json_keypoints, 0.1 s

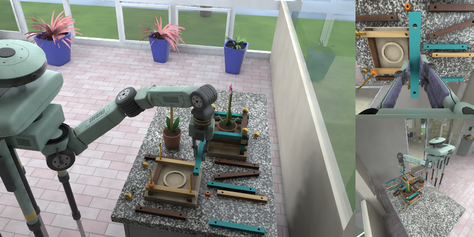R 799 7 180, 0 0 -100, 100 -3 0, 19. Base. Camera 862 -852 967, -14 79 -59, 99 17 0
{"arm": {"points": [800.0, 6.6, 299.7, 780.0, 7.1, 179.7, 818.9, 6.0, 179.6]}, "base": [0.0, 0.0, 0.000]}

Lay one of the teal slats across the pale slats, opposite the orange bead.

{"arm": {"points": [803.9, 7.2, 298.7, 794.4, 7.4, 178.6, 814.4, 7.0, 178.7]}, "base": [0.0, 0.3, 0.000]}
